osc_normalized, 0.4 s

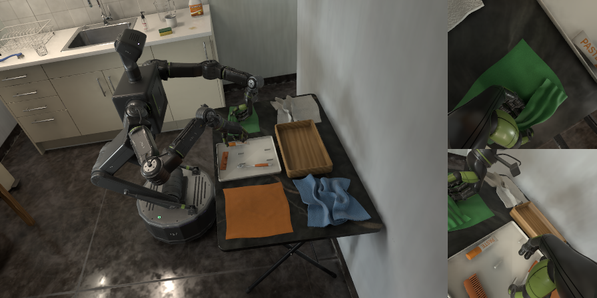R 462 -263 110, 0 -1 -100, 94 34 0, 56, tips 15 11 125, 24 82 125, 6 82 125, -10 40 66, -21 39 59. L 461 19 41, -89 0 -46, -46 -1 89, 31, tips 15 -24 125, 21 -70 126, 4 -70 125, -12 -68 122, -27 -71 109. Base. Camera 547 -1335 1029, -10 74 -66, 99 0 -15

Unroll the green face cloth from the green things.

[0.000, 0.000, 0.000, 0.000, 0.000, 0.000, -0.16, 0.000, 0.000, 0.000, 0.000, 0.000, 0.000, 0.000, 0.000, 0.000, 0.000, 0.000, 0.000, 0.000, 0.000, 0.000, -0.002, 0.004, 0.003, -0.007, 0.067, -0.004, 0.35, 0.000, 0.000, 0.000, 0.000, 0.000, 0.000, 0.000, 0.000, 0.000, 0.000, -0.017, 0.000, 0.000, 0.000, 0.000, 0.000, 0.000, 0.000]
